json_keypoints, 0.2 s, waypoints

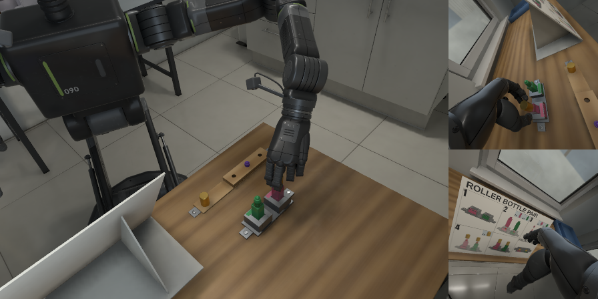R 453 -137 283, 0 0 -100, 100 0 0, 96, tips 15 -12 123, 21 106 124, 4 106 125, -13 107 122, -28 104 102. L 521 352 98, -1 0 -100, -72 69 1, 28, tips 15 -25 124, 24 -68 125, 7 -68 125, -10 -41 65, -22 -40 59. Base. Camera 944 115 641, -70 20 -69, 35 93 -9
{"right": {"points": [453.0, -137.0, 402.9, 394.6, -137.2, 283.1, 510.6, -137.2, 282.7], "thumb": [14.9, -12.0, 123.1], "index": [21.1, 105.6, 124.2], "middle": [4.0, 106.3, 125.3], "ring": [-12.5, 106.7, 121.6], "little": [-28.1, 104.4, 102.2]}, "left": {"points": [521.6, 352.0, 217.6, 503.3, 368.8, 97.8, 538.1, 335.3, 97.5], "thumb": [15.2, -25.0, 123.9], "index": [23.5, -68.1, 125.2], "middle": [6.7, -68.5, 125.0], "ring": [-10.0, -40.8, 65.5], "little": [-21.7, -39.7, 58.6]}, "base": [0.0, 0.0, 0.000]}

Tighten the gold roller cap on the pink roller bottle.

{"right": {"points": [453.3, -137.2, 403.2, 394.9, -137.3, 283.4, 510.9, -137.4, 283.0]}, "left": {"points": [521.2, 350.6, 218.1, 499.4, 360.8, 98.1, 543.0, 340.6, 98.1], "thumb": [15.3, -24.5, 123.9], "index": [23.5, -68.2, 125.2], "ring": [-10.0, -39.9, 65.8], "little": [-21.6, -39.7, 58.5]}, "base": [0.1, 0.0, 0.000]}
